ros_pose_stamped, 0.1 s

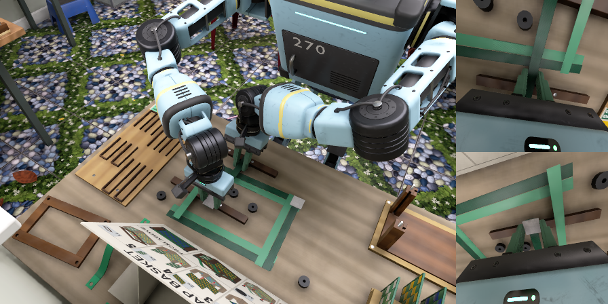R 543 -88 34, 0 0 -100, 0 -100 0, 31. L 392 -89 18, 26 0 -97, 1 -100 0, 18. Base. Camera 881 183 758, -53 -34 -78, -54 84 0
right_pose: {position: {x: 0.5435, y: -0.0884, z: 0.0335}, orientation: {x: 1.000, y: 0.000, z: 0.002, w: 0.000}}
right_gripper: {position: 0.0313}
left_pose: {position: {x: 0.3925, y: -0.0887, z: 0.0178}, orientation: {x: -0.992, y: -0.003, z: -0.129, w: 0.002}}
left_gripper: {position: 0.0184}
base: {forward: 0.0000, left: 0.0000, turn_left: 0.000}

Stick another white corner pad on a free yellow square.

right_pose: {position: {x: 0.5414, y: -0.0884, z: 0.0455}, orientation: {x: 1.000, y: 0.000, z: 0.001, w: 0.000}}
right_gripper: {position: 0.0287}
left_pose: {position: {x: 0.3924, y: -0.0887, z: 0.0178}, orientation: {x: -0.992, y: -0.003, z: -0.129, w: 0.002}}
left_gripper: {position: 0.0144}
base: {forward: -0.0002, left: -0.0001, turn_left: 0.000}
